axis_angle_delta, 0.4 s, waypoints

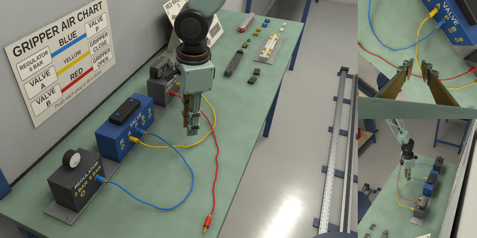R 554 -476 102, 0 -1 -100, -19 -98 1, 30. Base. Camera 916 181 750, -34 -69 -64, -90 44 0

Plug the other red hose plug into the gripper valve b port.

position: 4.3 14.0 0.0; rotation: 0.04 0.01 1.00 23.3
base: 0.0 0.0 0.0
